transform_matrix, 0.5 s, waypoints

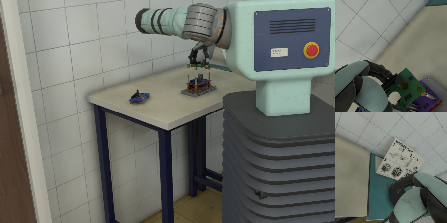R 466 -116 342, 0 0 -100, 100 0 0, 81, tips 13 -10 103, 18 89 104, 3 90 105. L 500 149 117, 0 0 -100, -80 -60 0, 51, tips 13 -8 105, 20 -72 105, 5 -71 105. Base. Camera -1173 511 563, 93 -12 -36, -14 -99 -3
right matrix: 0.000 1.000 -0.003 0.466 1.000 0.000 0.000 -0.116 0.000 -0.003 -1.000 0.342; gripper: 0.081; thumb: 0.013 -0.010 0.103; index: 0.018 0.089 0.104; middle: 0.003 0.090 0.105
left matrix: 0.602 -0.799 -0.003 0.500 -0.799 -0.602 -0.004 0.149 0.001 0.005 -1.000 0.117; gripper: 0.051; thumb: 0.013 -0.008 0.105; index: 0.020 -0.072 0.105; middle: 0.005 -0.071 0.105
base: 0.000 0.000 0.000

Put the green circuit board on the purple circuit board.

left matrix: 0.599 -0.799 0.045 0.498 -0.794 -0.601 -0.092 0.151 0.101 0.019 -0.995 0.107; gripper: 0.037; thumb: 0.013 -0.011 0.105; index: 0.020 -0.070 0.106; middle: 0.005 -0.070 0.105
